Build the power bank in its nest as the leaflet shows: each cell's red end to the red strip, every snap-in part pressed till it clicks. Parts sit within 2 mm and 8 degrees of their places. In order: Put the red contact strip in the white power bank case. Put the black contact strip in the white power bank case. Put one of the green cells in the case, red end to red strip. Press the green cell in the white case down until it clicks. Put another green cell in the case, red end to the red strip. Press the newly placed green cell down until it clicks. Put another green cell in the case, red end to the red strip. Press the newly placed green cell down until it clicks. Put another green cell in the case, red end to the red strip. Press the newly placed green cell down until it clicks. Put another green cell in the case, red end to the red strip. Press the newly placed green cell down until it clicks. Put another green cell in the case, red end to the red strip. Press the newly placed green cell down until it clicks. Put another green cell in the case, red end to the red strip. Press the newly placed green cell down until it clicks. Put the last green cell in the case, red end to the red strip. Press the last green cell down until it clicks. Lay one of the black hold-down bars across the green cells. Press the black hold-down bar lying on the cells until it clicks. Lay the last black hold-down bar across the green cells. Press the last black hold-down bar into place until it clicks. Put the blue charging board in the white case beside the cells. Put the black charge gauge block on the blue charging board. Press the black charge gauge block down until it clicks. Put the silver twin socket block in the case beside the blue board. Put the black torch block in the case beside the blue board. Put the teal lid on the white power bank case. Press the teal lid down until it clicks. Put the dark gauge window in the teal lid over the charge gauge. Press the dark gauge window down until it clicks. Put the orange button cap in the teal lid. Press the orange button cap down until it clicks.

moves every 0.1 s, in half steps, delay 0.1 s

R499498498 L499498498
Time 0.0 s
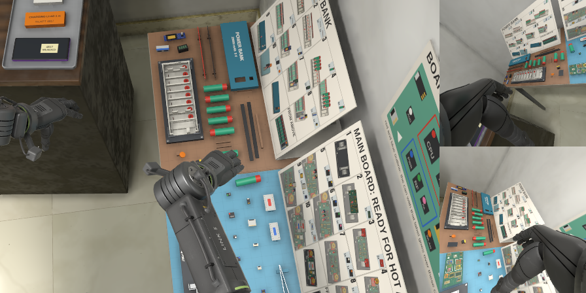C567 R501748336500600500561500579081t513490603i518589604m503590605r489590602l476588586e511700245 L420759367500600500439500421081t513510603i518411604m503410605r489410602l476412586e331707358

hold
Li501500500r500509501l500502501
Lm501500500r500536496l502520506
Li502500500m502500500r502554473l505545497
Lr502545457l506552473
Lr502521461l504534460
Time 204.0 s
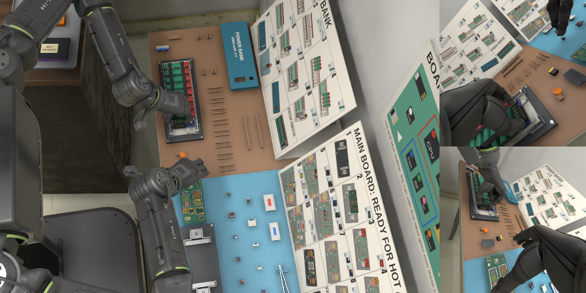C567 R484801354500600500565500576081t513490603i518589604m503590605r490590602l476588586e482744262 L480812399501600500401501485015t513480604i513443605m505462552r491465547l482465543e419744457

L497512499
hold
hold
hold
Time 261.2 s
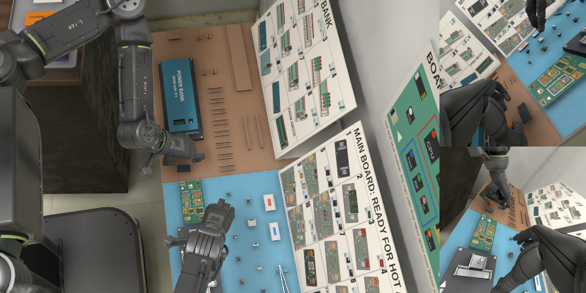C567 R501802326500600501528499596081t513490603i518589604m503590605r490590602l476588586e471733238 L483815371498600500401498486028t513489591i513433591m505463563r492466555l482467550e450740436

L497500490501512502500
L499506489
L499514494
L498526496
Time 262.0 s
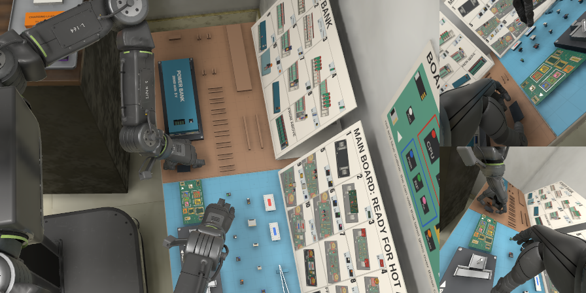C567 R501802326500600501528499596081t513490603i518589604m503590605r490590602l476588586e471733238 L483820369497600500400497492028t513489591i513433591m505463563r492466555l482467550e450742435

hold
hold
hold
Lt500495500i500505500
hold
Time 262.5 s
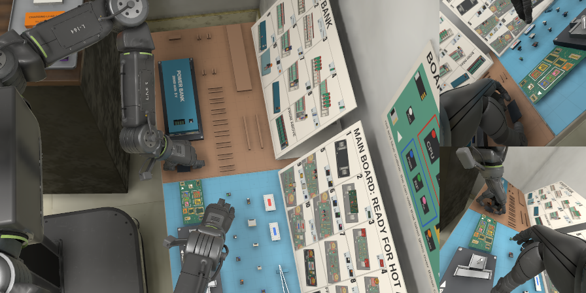C567 R501802326500600501528499596081t513490603i518589604m503590605r490590602l476588586e471733238 L483821369497600500400497492028t513489591i513433591m505463563r492466555l482467550e450744435

hold
Lt501497500i501505500
Li501505500
Lt500499500
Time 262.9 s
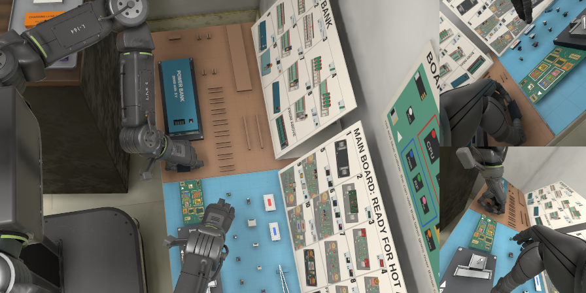C567 R501802326500600501528499596081t513490603i518589604m503590605r490590602l476588586e471733238 L483821369497600500400497492019t514483591i514439591m505463563r492466555l482467550e450744435

Lt499501499i500501499m500500499
Lt499498499i500503499m500500497r500500498l500500498
hold
Lt501496499i501504499m500500497r500500497l501500498
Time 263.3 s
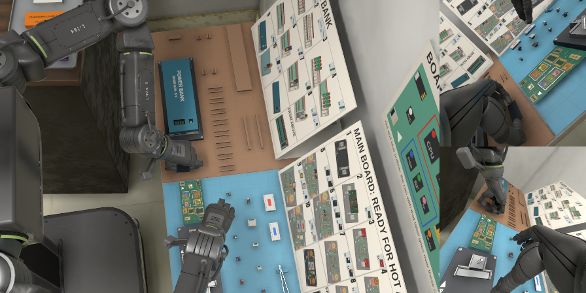C567 R501802326500600501528499596081t513490603i518589604m503590605r490590602l476588586e471733238 L483821369497600500400497492018t513483590i514441591m505463560r492466554l482467549e450743435

Lt501496499i501505499m500500497l501500498
Lr500500498
Lm500500497r500500498l500500498
Lr500500498l500500498
hold
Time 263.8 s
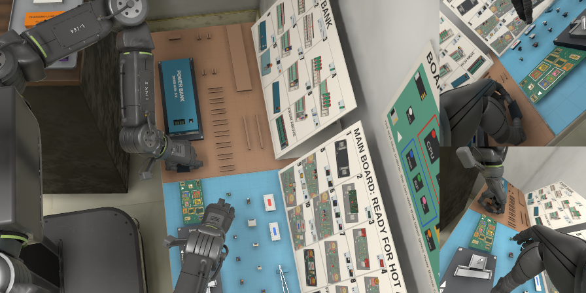C567 R501802326500600501528499596081t513490603i518589604m503590605r490590602l476588586e471733238 L483821369497600500400497492018t514483591i514441591m505463557r492466551l482467546e450743435

L498498501m500500498r500499498l500499498
L498496501
L498490501
L497484499
L497484499m500499500r499499499
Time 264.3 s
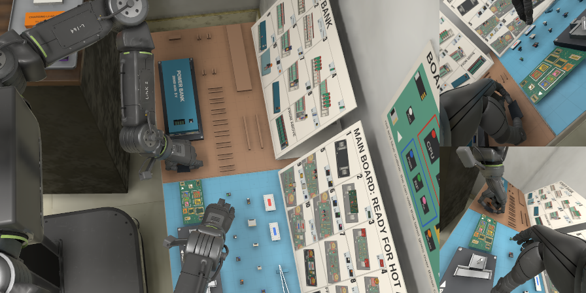C567 R501802326500600501528499596081t513490603i518589604m503590605r490590602l476588586e471733238 L483821369497600500400497492018t514482591i514441592m505463555r492466549l482466544e450743435

L497488499t500497499i500504499
Lt500497500i500503500
Lt500497501i500503502m500501508r500501507l500502506
Lt500496501i500503502
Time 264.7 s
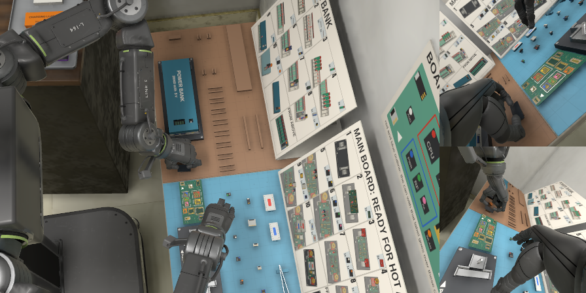C567 R501802326500600501528499596081t513490603i518589604m503590605r490590602l476588586e471733238 L483819369497600500400497492010t514478589i515448590m505462554r491465548l482466544e450742435

Lt500496501i500504501
Lt500496500i500505500
Lt500497500i501505500
Lt500497500i501505500
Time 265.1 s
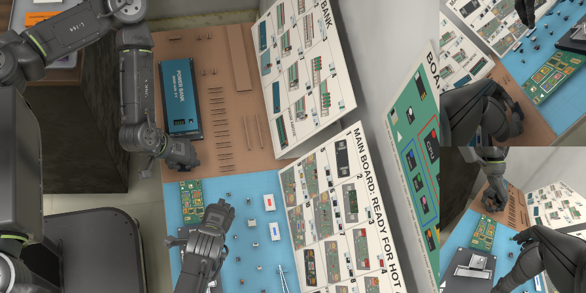C567 R501802326500600501528499596081t513490603i518589604m503590605r490590602l476588586e471733238 L483819369497600500400497492003t514474591i515452592m505464562r491466555l482468550e450742435

Lt500497500i501505499
Lt500496500
Lt500499500i499494500
Lt500506500i498487500
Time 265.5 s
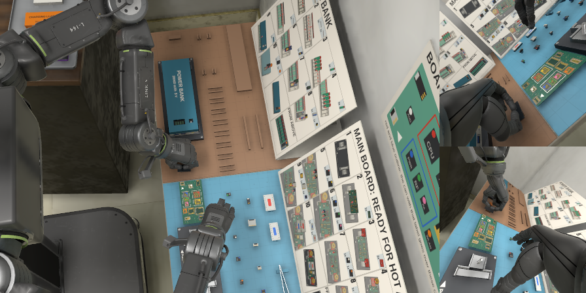C567 R501802326500600501528499596081t513490603i518589604m503590605r490590602l476588586e471733238 L483819369497600500400497492000t514470591i516457591m505464562r491466555l482468550e450742435

Lt499513500i497483500
Lt499517501i498482500
Lt499513500
Lt499508500
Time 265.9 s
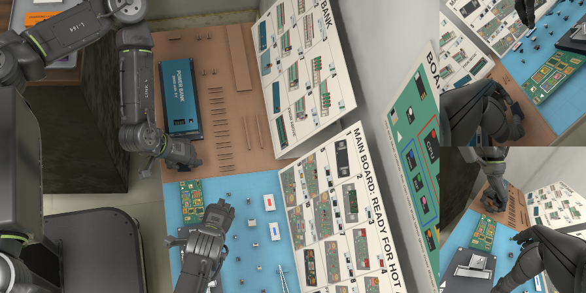C567 R501802326500600501528499596081t513490603i518589604m503590605r490590602l476588586e471733238 L483819369497600500400497492016t514481591i514440592m505464562r491466555l482468550e450742435

hold
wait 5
L498500501
L499500503
hold
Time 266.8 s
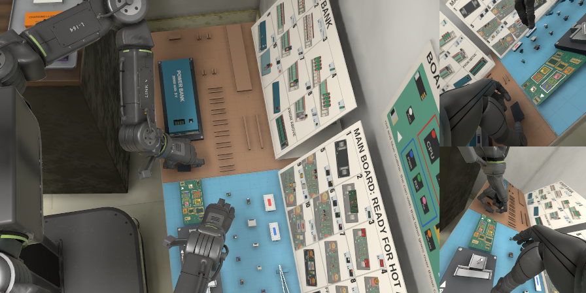C567 R501802326500600501528499596081t513490603i518589604m503590605r490590602l476588586e471733238 L483819369497600500400497492027t513488591i513434592m505464562r491466555l482468550e450742435

hold
hold
L497502499499504498500
L499504498499508498500
L499510498
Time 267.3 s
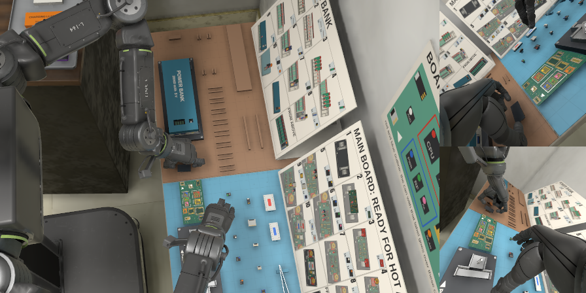C567 R501802326500600501528499596081t513490603i518589604m503590605r490590602l476588586e471733238 L483819369498600500400498493027t513488591i513434592m505464562r491466555l482468550e450742436

L499512498
L498512501
L498510501
hold
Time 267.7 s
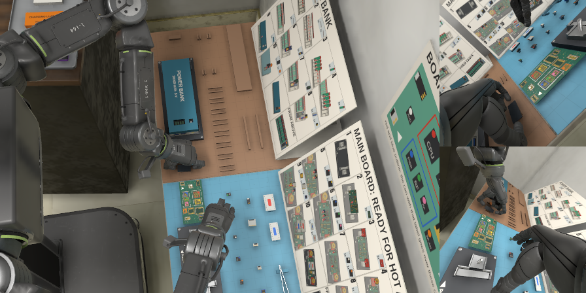C567 R501802326500600501528499596081t513490603i518589604m503590605r490590602l476588586e471733238 L483821369498600500400498495027t513488591i513434592m505464562r491466555l482468550e450743436

hold
hold
Lt501497500i500503500
Lt501494500i500505500
Li500505500
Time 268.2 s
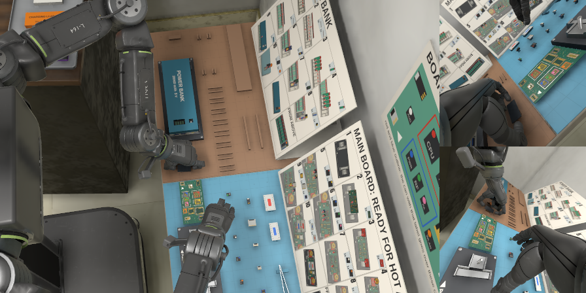C567 R501802326500600501528499596081t513490603i518589604m503590605r490590602l476588586e471733238 L483822369498600500400498495026t513487591i513435592m505464562r491466555l482468550e449744436

Li500505500
Li501505500
Lt499503500i500501500
Lt499501499i500502499m500500499r500500499
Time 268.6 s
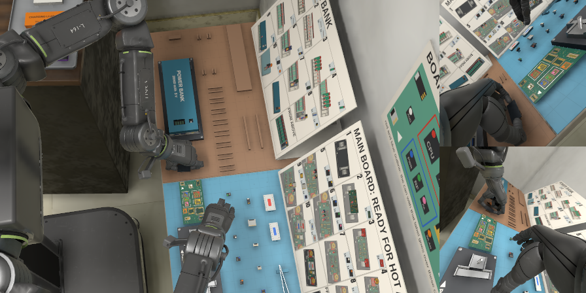C567 R501802326500600501528499596081t513490603i518589604m503590605r490590602l476588586e471733238 L483821369498600500400498495019t514483591i514440592m505464562r491466555l482468550e449744436

Lt500498499i500503498m500500497r500500497l501500498
hold
Lt501496499i501505499m500500497
Lm500500497r500500498l501500498
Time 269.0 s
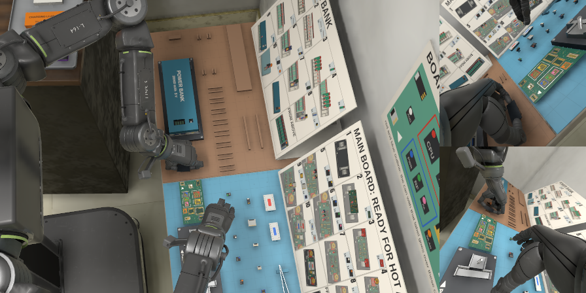C567 R501802326500600501528499596081t513490603i518589604m503590605r490590602l476588586e471733238 L483821369498600500400498495019t513483591i514441591m505464560r492466553l482468548e449744436

Lt500497499r500500498
Lm500500497r500500498l500500498
Lt500497499r500500498l500500498
hold
Lm500499498r500499498l500499499
L499496498
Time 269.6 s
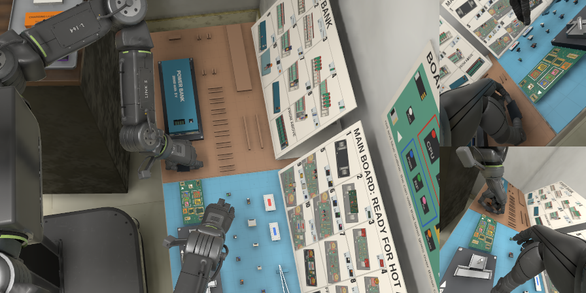C567 R501802326500600501528499596081t513490603i518589604m503590605r490590602l476588586e471733238 L483821369498600500400498495018t514483591i514441591m505463555r492466550l482468545e449744436

L499492498
L497486499
L498482501r500499499l500499499
hold
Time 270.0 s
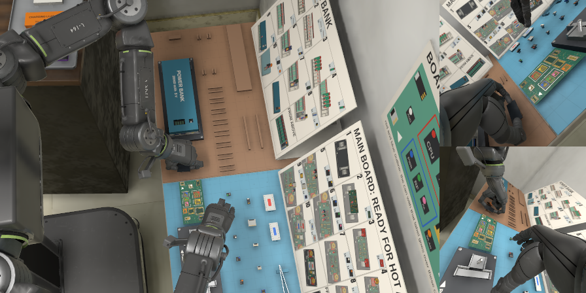C567 R501802326500600501528499596081t513490603i518589604m503590605r490590602l476588586e471733238 L483820369498600500400498495018t514483591i514441591m505462554r492465549l482467545e449743436

hold
hold
hold
L497490499
L498480501
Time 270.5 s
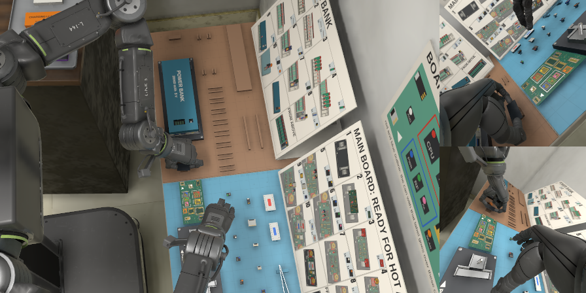C567 R501802326500600501528499596081t513490603i518589604m503590605r490590602l476588586e471733238 L483819369498600500400498495018t514483591i514441591m505462554r492464548l482466544e449742436

L497462504e497472508
L496448515e487460519
L492448544496496502500e462460540
L488456577494492505500e430462567
